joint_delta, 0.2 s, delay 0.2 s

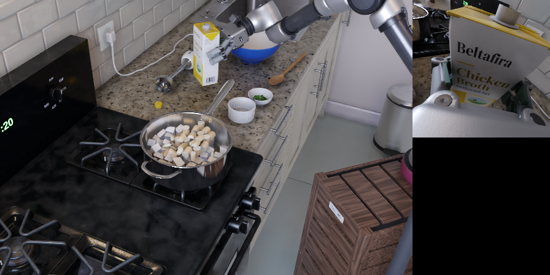R joints -25 43 90 -94 -61 52, 848 433 140, -8 92 -38, 100 8 -1, 85. Camera -499 938 879, 74 -28 -61, -34 -94 2

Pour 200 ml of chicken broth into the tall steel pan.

R467431550540552433495
